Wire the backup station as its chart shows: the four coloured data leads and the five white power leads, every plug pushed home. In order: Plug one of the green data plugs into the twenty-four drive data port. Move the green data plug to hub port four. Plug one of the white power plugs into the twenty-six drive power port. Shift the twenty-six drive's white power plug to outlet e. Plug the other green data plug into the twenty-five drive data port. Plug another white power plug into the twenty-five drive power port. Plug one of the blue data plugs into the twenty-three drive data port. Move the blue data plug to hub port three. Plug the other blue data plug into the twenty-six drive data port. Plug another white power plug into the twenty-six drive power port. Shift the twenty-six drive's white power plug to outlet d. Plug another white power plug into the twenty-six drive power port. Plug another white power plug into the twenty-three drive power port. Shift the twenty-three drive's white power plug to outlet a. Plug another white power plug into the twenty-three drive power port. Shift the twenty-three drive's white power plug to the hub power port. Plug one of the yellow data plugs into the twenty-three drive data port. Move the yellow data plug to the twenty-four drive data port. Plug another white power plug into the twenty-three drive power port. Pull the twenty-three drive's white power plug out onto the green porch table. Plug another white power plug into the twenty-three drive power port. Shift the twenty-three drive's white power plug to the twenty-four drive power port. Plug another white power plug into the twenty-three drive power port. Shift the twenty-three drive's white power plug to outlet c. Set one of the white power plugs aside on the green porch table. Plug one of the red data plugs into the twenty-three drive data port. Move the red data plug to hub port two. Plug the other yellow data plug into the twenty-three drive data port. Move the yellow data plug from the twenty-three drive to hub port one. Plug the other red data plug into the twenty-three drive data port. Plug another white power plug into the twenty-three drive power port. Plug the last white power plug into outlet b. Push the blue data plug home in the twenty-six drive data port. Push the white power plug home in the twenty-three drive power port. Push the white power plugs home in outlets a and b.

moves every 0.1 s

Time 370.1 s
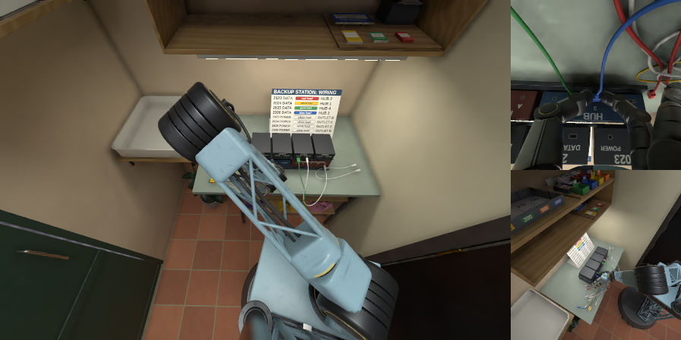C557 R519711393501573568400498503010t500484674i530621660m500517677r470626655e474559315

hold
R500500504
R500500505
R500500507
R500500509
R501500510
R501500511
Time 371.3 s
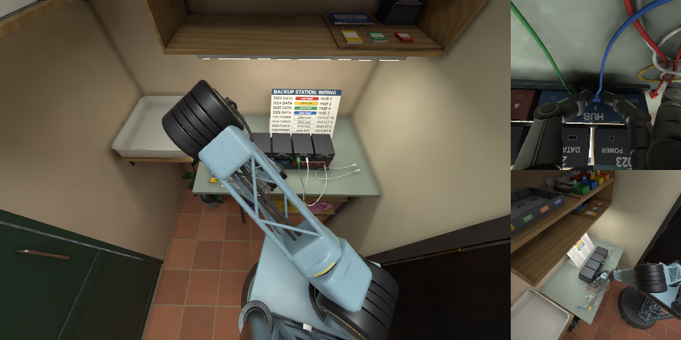C557 R519711396501574567400499503010t500484674i530621660m500517677r470626655e475559317

R499499508
R499499506
R499500504
R500499503
hold
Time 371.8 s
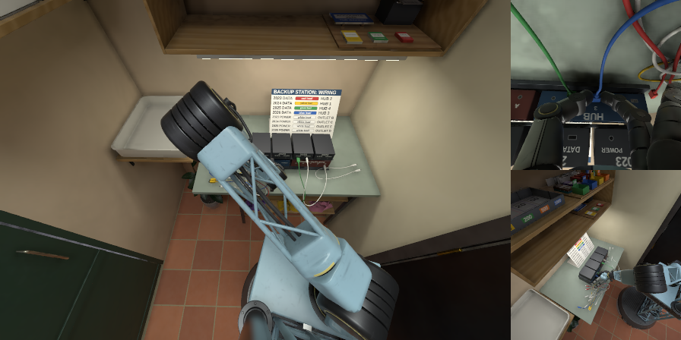C557 R519711395501574568400499503010t500484674i530621660m500517677r470626655e475559316

hold
hold
hold
R499500502
R499500500
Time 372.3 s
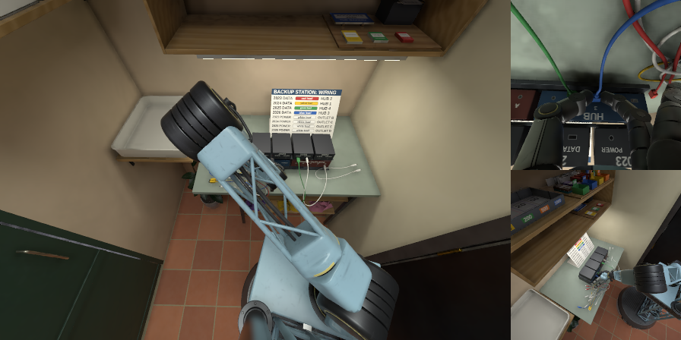C557 R519711395501573568400498503010t500484674i530621660m500517677r470626655e474559316

hold
R499499501
hold
hold
Rt500493500i500506494m500506499
Rt500489500m500508499
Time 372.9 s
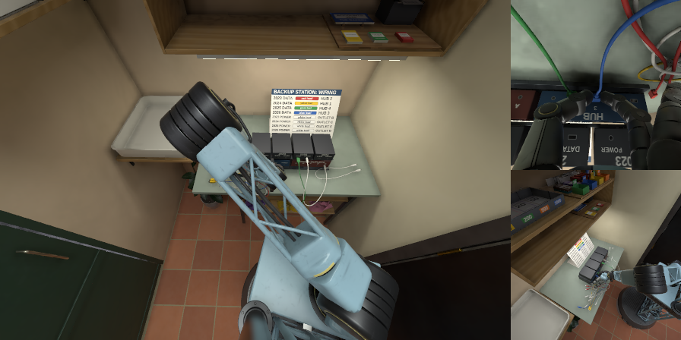C557 R519711395501573568400498503011t500483675i530621660m500517677r470626655e474559316

Rt500486499m500508498
Rt500488499i500506494m500510499
Rt500492500i500506494m500504501
Rt500499502i500506494m500500502
R502501499t500504503i500506494
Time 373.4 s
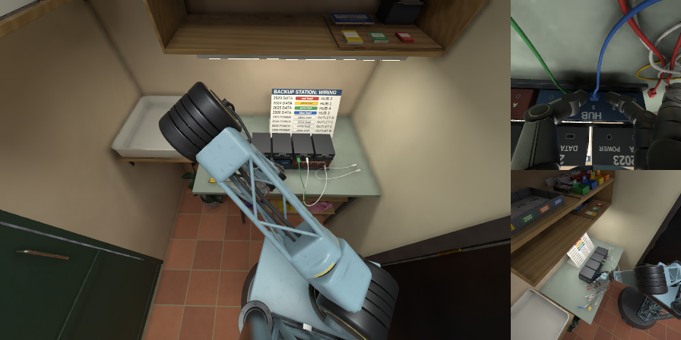C557 R519711395501573568400498503029t500474673i530622659m500527676r470626655e474559315

hold
hold
hold
Rt500501501
Rt500502501
R500499499t500502501
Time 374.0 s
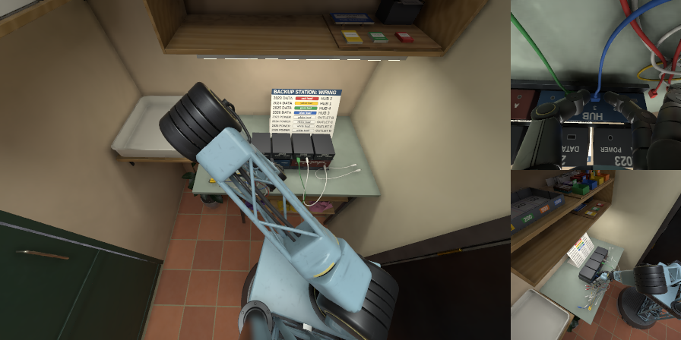C557 R519711395501573568400498503023t500479676i530624658m500524677r470626655e474559316

R500498496t500502501
R500496492499499500500
R500493489
R500490487
R499486482
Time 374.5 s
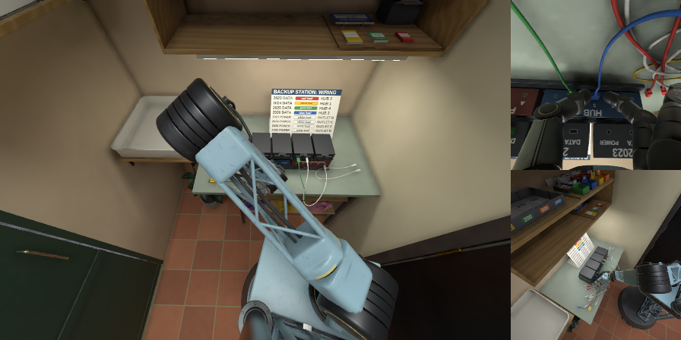C557 R519709391500574567400498502021t500480677i530624658m500524677r470626655e474556313

R499481479
R500474480497501500500m500500501e507470474
R501469483494501500500e520459474
R500468489491500500500e536451478
R501469494490500500500
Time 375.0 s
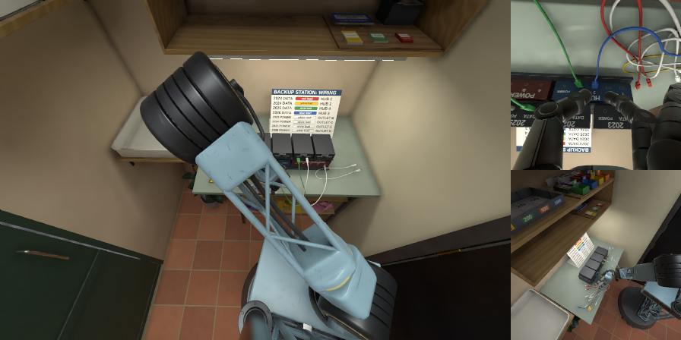C557 R519696381500578562400498503021t500480677i530624658m500525678r470626655e482539302

R501470498489500500500
R500474498489500501500
R500481500490500501500
R500487501491501500500
R499490501491500500500
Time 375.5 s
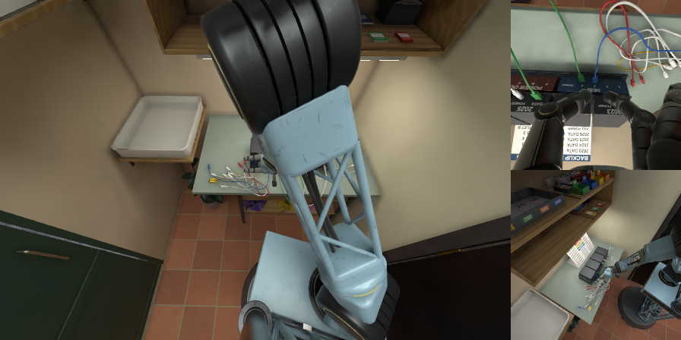C557 R518685380500588548400499503021t500480677i530624658m500525678r470626655e506521298

R500489501492500501500
R502492501
R501496501498500500500
hold
hold
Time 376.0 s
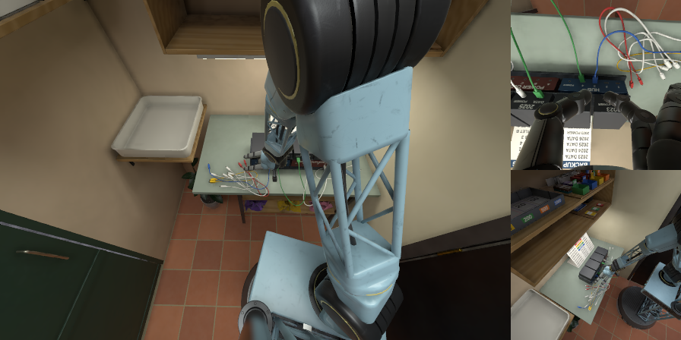C557 R519682380500591542400499503021t500480677i530624658m500525678r470626655e518517299

hold
hold
Rt500496502i500504496m500504502
Rt500479506m500521505
Rt500452506i500503497m500541505r500499501
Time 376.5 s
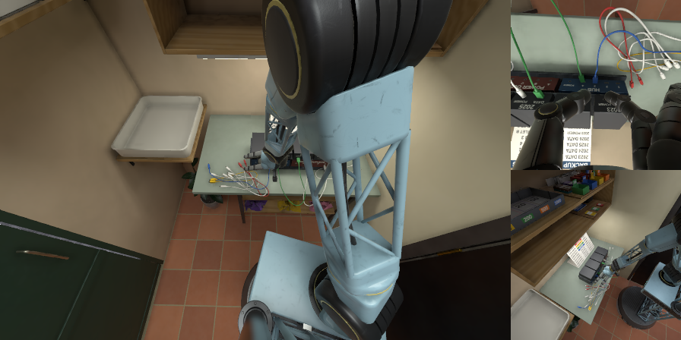C557 R519682380500591541400499503031t500476679i530624658m500530680r470626655e518517299

Rt500439501m500557499
Rt500447496i500502498r500498501
Rt500466492m500527494r500499501
Rt500481493m500512496
Rt500489495
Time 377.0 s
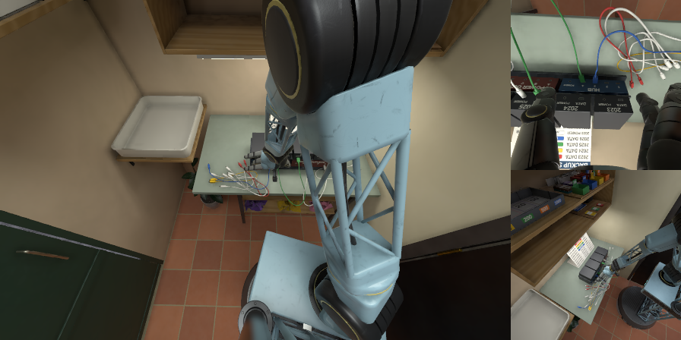C557 R519682380500591541400499503152t500412678i530623658m500587679r470625656e518517299

Rt500495497m500501499
Rt500496496m500496500
Rt500511504m500480506
Rt500527508m500480505
Rt500530509m500480505
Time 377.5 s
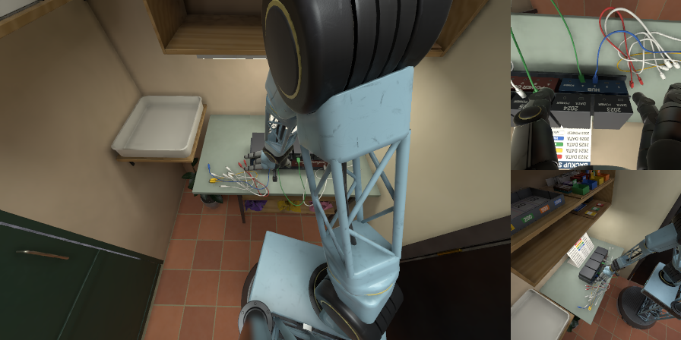C557 R519682380500591541400499503145t500411677i530623658m500579681r470625657e518517299

Rm500480503
Rt500515502m500480502
Rt500511501m500480501
Rt500509500m500483500
Rt500509499m500487499
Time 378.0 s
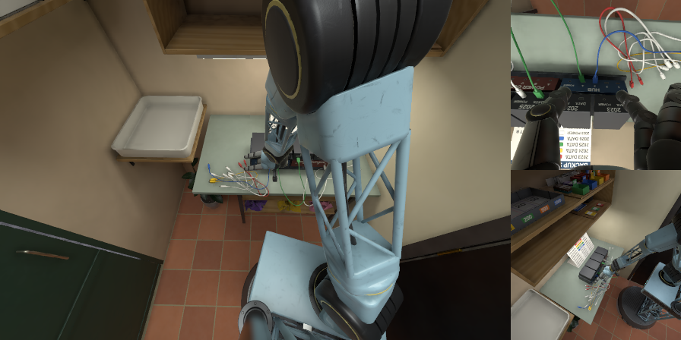C557 R519682380500591541400499503082t500442685i530623658m500547685r470625657e518517299

Rt500511498m500490498
Rt500512498m500493498
Rt500513497m500494498
Rt500509496i500502498m500497497
R493498499t500483493m500506489
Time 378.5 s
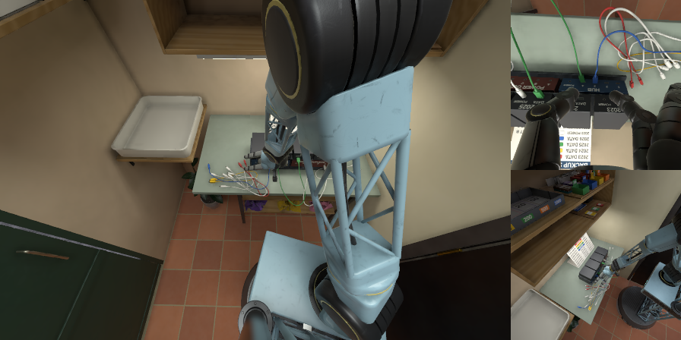C557 R519682380500591541400499503053t500458681i530623658m500535682r470625657e518517299

R483496499500500501500t500483495m500505485
R470493498500498504500t500488496i500502498m500501482
R462491498501495507500t500501498m500495487
R454490500501492510500t500508498m500492492
R446491501502490512500t500511493m500490497e523497509
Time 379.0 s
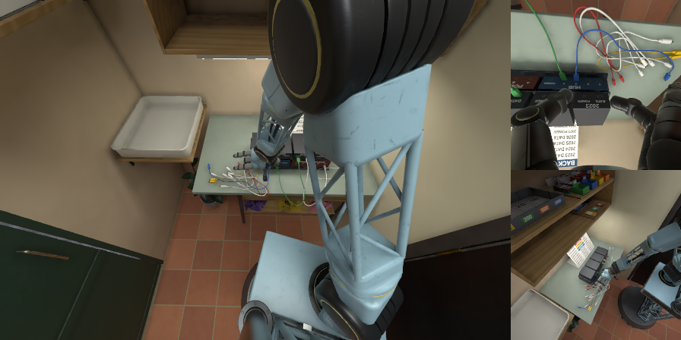C557 R503679379490590542401490497062t500447676i530622660m500533661r470625657e521515297

R442494505502489513500t500512489m500494499e517502515
R440500507502489513500t500512485m500494500
R440506511502490512500t500510487m500495500
R441511514503490510500t500510491
R443516517504489509500t500508496
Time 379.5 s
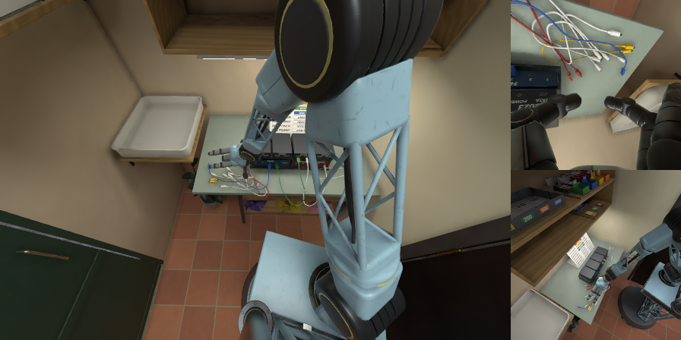C557 R472679384466584542406473479035t500465659i530622660m500523660r470625657e521520307

R444521518505489507500t500506500
R446524518505489504500t500505501
R446525517506489501500t500506501
R449526516507489499500t500502499i500502498m500497498r500499501
R455528515506490497500t500505498i500499500m500491496r500496503
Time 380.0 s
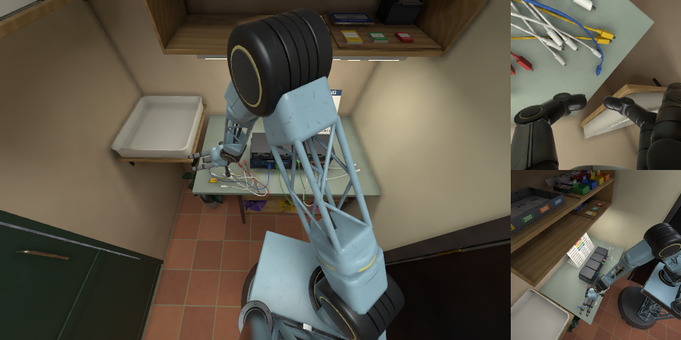C557 R444691393454579541413471459025t500473658i530622660m500522660r470625657e505535318

R465529512505492496500t500502500i500503497m500501500r500499500
R477531508504494497500t500502499i500503497m500498499r500499500
R488530503503496498500t500501501i500503497m500505502r500503497
R497527501502498499500i500503497
R500518500t500500501i500503497r500502499
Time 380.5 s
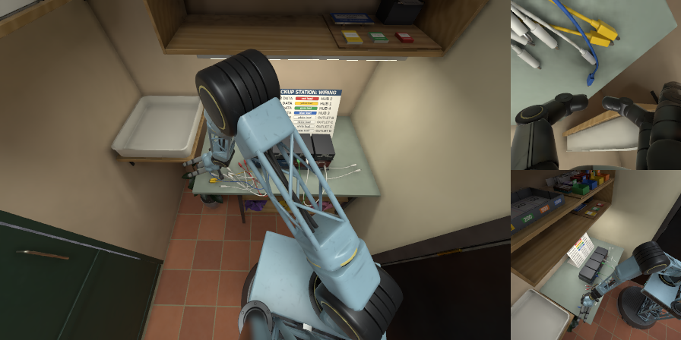C557 R433705396454579541417478449022t500476658i530617663m500521659r470624657e491548322

Ri500504497
hold
hold
Ri500505496
Ri500505496
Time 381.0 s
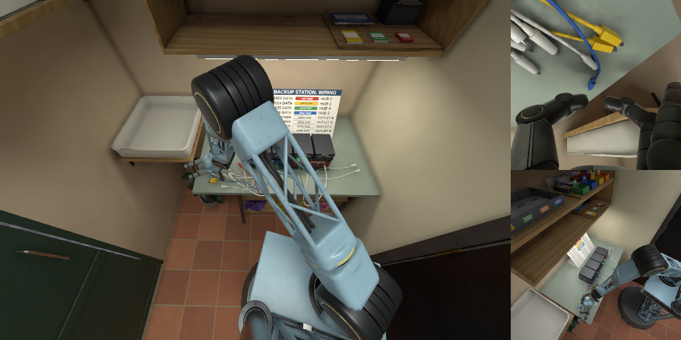C557 R433708396454579541417478449023t500476658i530621661m500522660r470625657e489550322

Ri500504496
R494507506500501500500
R485518516500502499500i500503498
R483520517500502499500i500503497
R491510510
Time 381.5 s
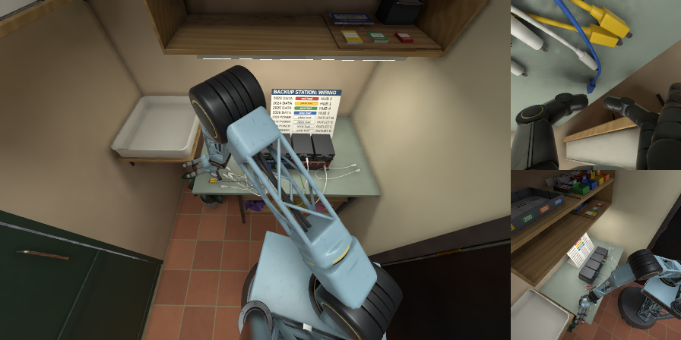C557 R429712400456579542416479451023t500476658i530623659m500522660r470625657e485557325

R499500502
hold
hold
hold
hold
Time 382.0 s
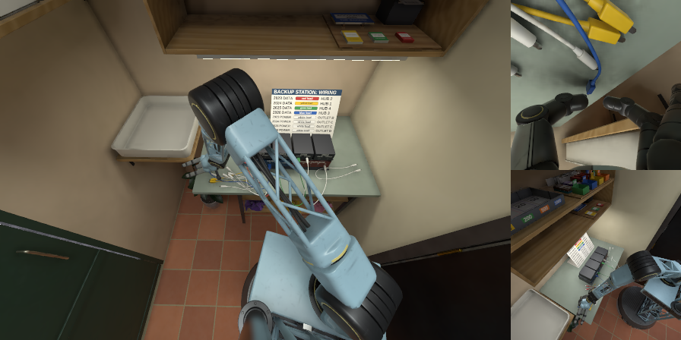C557 R428713402456579542415479451023t500476658i530625657m500522660r470625657e485557325

R500502499
R500505499
R500506500500501500500
R500505500
R500505500
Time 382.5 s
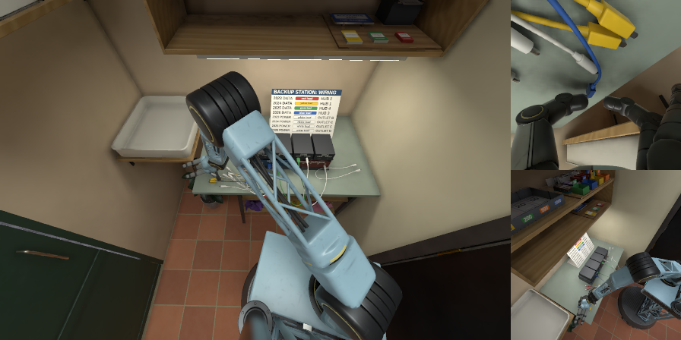C557 R428715402456579542415479452023t500476658i530625657m500522660r470625657e483559325

R501505500
R501505500
R501504500
R500504500
R500505500
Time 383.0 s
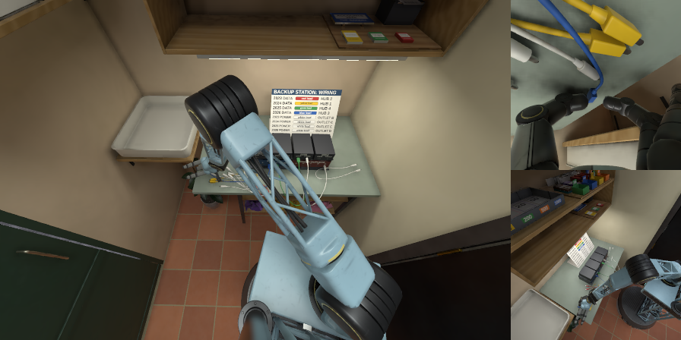C557 R428718402456579543415479452023t500476658i530625657m500522660r470625657e482561326

R500505500
R500505500
R500504500
R500500500
R500499499
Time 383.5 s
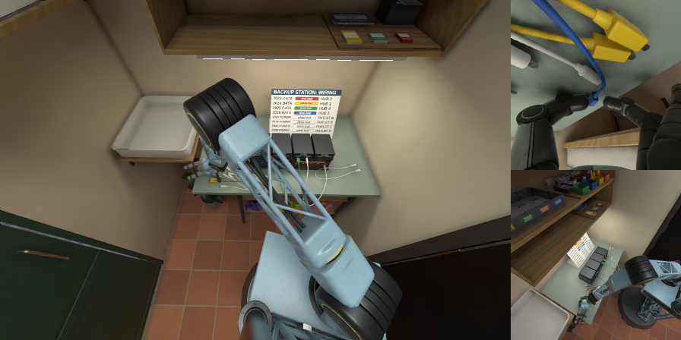C557 R428720402457579543415479452022t500477657i530625657m500522660r470625657e481562326

hold
Rt500499500
Rt500499500
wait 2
R500499499500499501500
R500499498
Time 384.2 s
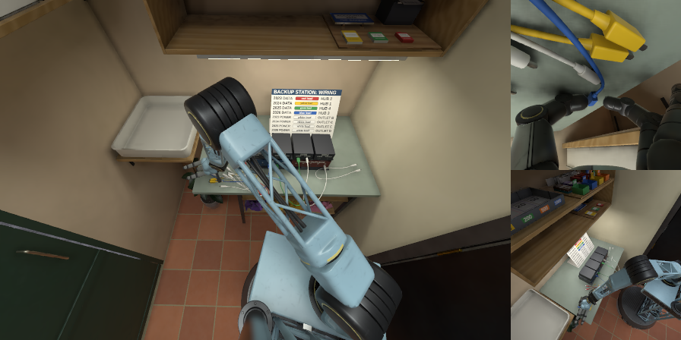C557 R428719401456579542415479451023t500476658i530625657m500522660r470625657e482562326

R501499498
R501500498
R501500498
hold
hold
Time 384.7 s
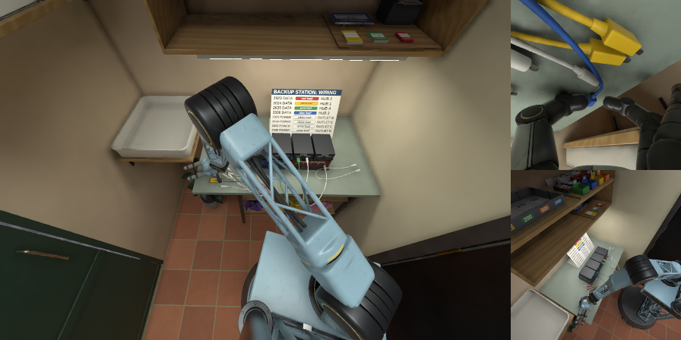C557 R428719401455579542416478451023t500475658i530625657m500522660r470625657e482561326

hold
Rt500503500m500497500
Rt500505500m500496500
Rm500495500
Rt500504500m500495500
Rt500503500m500495500
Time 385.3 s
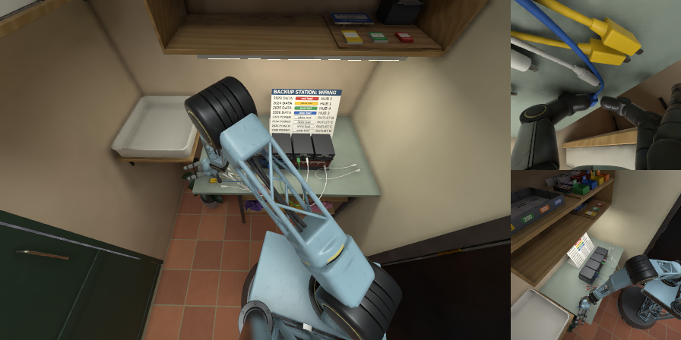C557 R428719401455579542416478451013t500480658i530625657m500517660r470625657e482561326

Rt500503500m500495500
Rt500503500m500495500
Rt500504500m500495500
Rt500502498m500497498
R500501500t500509494i500495504m500486491r500497503
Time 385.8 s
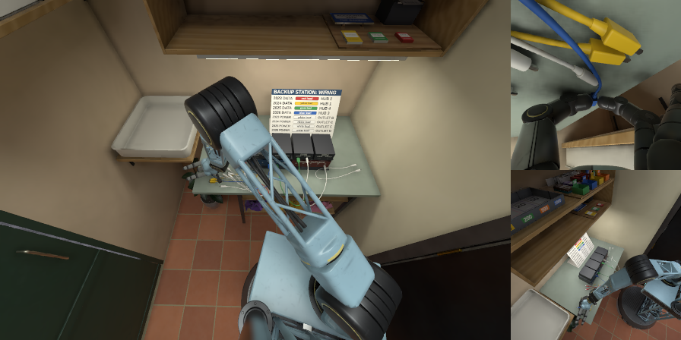C557 R428719401455579542416478451007t500482658i530624657m500512660r470625657e482561326

Rt500515489i500493506m500476483r500493506
R500501500t500518488i500493506m500473481r500492507
R501501500t500518489i500492506r500492506
Ri500492506r500492506
Rt500518488i500492506r500492506
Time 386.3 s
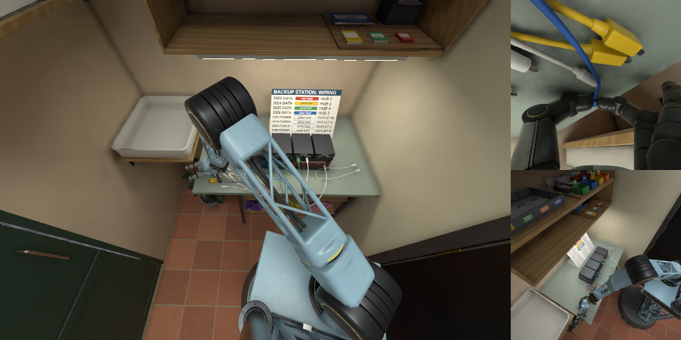C557 R428719401455579542416478451004t500484657i530613666m500511658r470614666e482562326

Ri500492505m500473483r500492505
Ri500492505r500492505
Ri500492505r500495503
Rt500518488i500492505r500494503
R500501500i500492504r500494503
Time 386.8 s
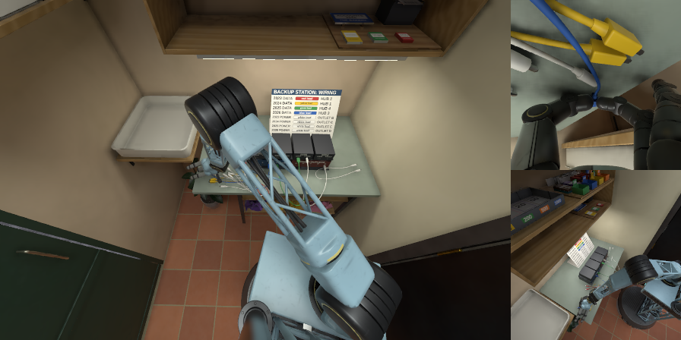C557 R428719401455579542416478451004t500484657i530602673m500511658r470603672e482562326

hold
R500499500r500495503
R500496500i500497501r500495502
R500492500
R501487500
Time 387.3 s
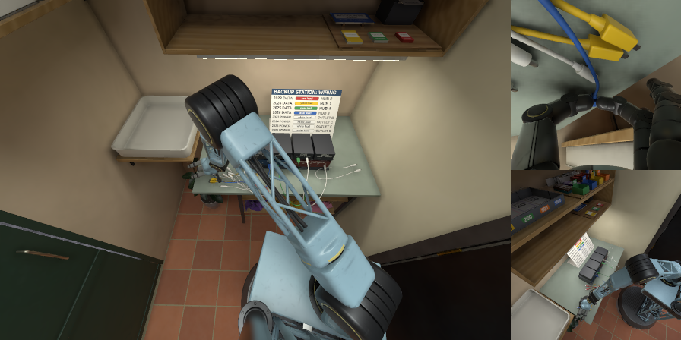C557 R428717401455579542416478451003t500484658i530595676m500510658r470596676e482560326

R501483500r500498501
R500478501
R500480500
R500489500
R500497500
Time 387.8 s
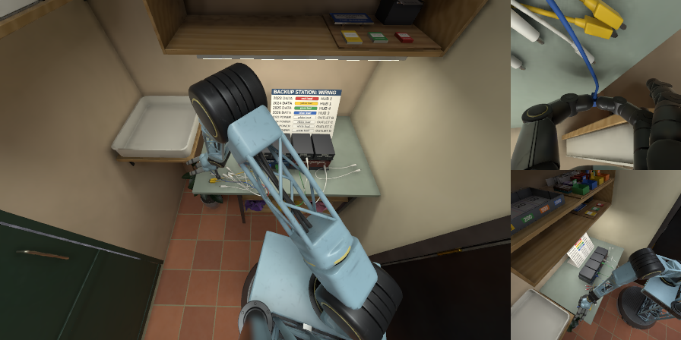C557 R428710401455579542416478451003t500484658i530595676m500510658r470594677e486554324

hold
hold
Rt500519487i500513493r500514493
Ri500518490r500518490
Ri500518489r500518489
Ri500517488r500517488
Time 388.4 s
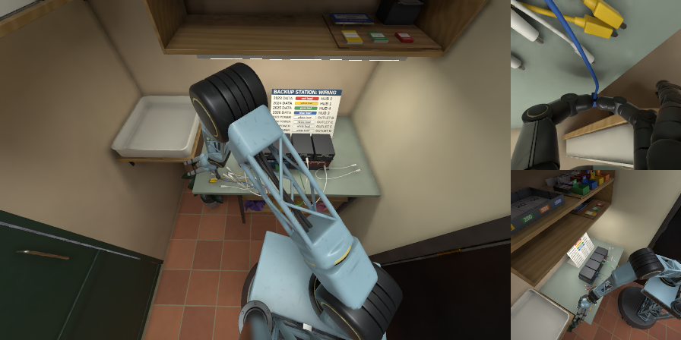C557 R428710401455579542416478451003t500484658i530610668m500510658r470610668e487554324

Ri500514489r500516487
Rr500512490
Ri500506495
Ri500504497
hold
hold
